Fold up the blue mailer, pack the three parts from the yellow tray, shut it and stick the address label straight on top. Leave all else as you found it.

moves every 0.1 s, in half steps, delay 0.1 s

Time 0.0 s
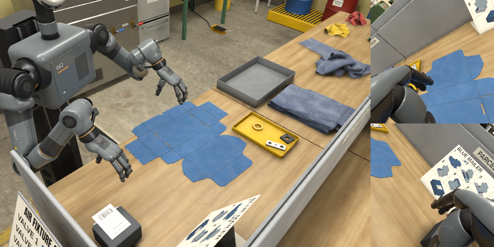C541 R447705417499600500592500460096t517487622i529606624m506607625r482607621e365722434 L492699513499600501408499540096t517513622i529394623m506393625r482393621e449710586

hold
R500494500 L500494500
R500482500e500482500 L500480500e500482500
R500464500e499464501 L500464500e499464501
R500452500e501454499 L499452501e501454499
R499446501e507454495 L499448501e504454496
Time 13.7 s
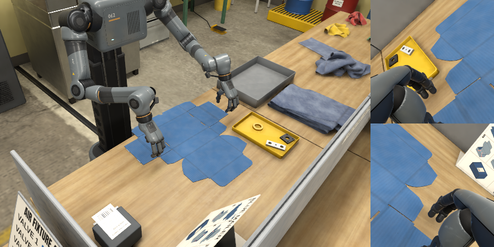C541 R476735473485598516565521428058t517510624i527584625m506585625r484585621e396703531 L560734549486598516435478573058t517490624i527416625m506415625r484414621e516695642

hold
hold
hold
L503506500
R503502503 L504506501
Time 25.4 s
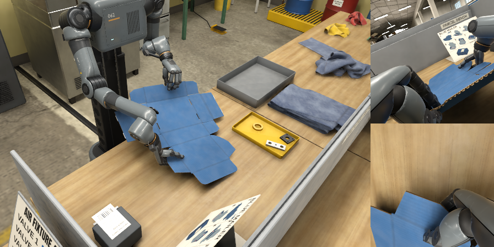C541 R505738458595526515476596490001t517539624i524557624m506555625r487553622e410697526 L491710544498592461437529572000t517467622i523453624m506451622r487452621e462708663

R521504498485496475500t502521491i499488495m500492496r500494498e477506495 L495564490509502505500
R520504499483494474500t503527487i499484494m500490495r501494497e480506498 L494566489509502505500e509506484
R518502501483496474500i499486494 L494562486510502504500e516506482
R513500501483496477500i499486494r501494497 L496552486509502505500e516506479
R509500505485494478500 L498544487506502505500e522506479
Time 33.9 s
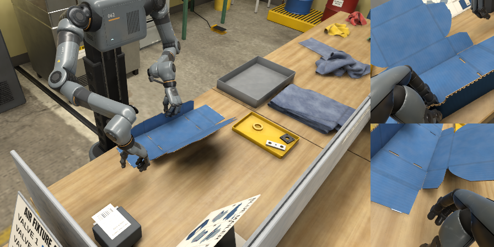C541 R456734445472595487586531540044t517516623i526577624m506577625r485578621e389675500 L490740533479597488439497579000t517467622i523454624m506453622r487453620e492707649

R503504500
hold
hold
Lt504476490
hold
R501504499
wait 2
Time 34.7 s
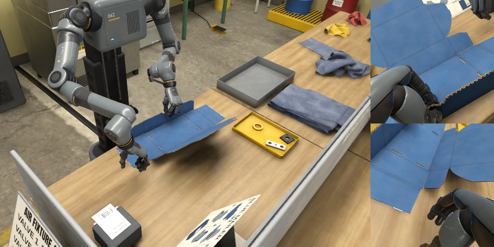C541 R456734444472595487586531541044t517516623i526577624m506577625r485578621e389675500 L490740533479597488439497579000t517467622i523454623m506453622r487453619e492707649

hold
Rt500516500i501513500m500511501r499512500
Rt500520498i501510500m500513501
Rt503529492i501513500m500513501r499512500
Rt504528489i501513499m500513500r499512499
Rt505526486i501513498m500513499r499512498
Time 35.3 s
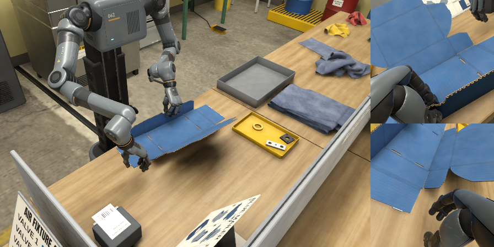C541 R456734444472595487586531541031t519546617i528593625m506594626r483593621e389675500 L490740533479597488439497579000t517467622i523454623m506453622r487453619e492707649

Rt506524483i501513498m500513499r499512498
Rt506521482i501512497m500513498r499512497
Rt505517484i501512496m500513497r499512496
Rt504513487i501512495m500513497r499512496
Rt502509491i501512495m500513496r499512495
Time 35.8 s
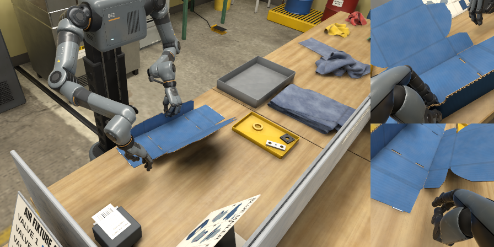C541 R456734444472595487586531541020t527578593i530614619m506615623r481613616e389675500 L490740533479597488439497579000t517467622i523454623m506453622r487453619e492707649

Ri501511494m500513495r499512494
Rt500502498i501507495m500512494r499511494
R501508501500502500500i501505497m500512494r499511493 Lt505476491
R502532507500508500500t500500501m500512493r499509495
R506556517500510500500m500510494r499506496
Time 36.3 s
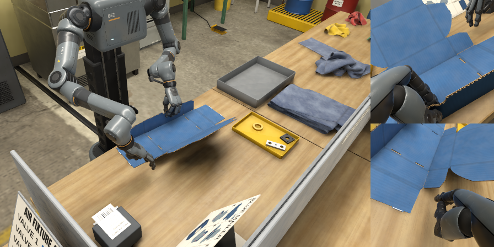C541 R456736445472595488587531538031t528582589i531624614m506636614r479631606e389676501 L490740533479597488439497579000t517467622i523454623m506453622r487453619e492707649

R532556521497500503500t500500502i501505496m500508494r500505497
R555540520497484506500t500500503m500506496r500504497
R546510518497472506500i501505496m500505497r500504498
R518486519497468503500m500503498r500503498
R497468527499472499500m500504498r500503498
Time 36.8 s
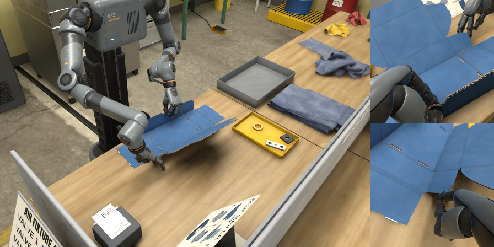C541 R464743450471594481579535550037t528582592i531626613m506646607r479638602e396677502 L490740533479597488439497579000t518468623i523454623m506453622r487453619e492707649

R486462539500478500500m500504497r500504497
R483464552501486501500i501505496m500504497
R485472567m500504496r500503497
R494478573501508501500i501505496m500505494r500502498
R502484572500518500500i501504496m500507492
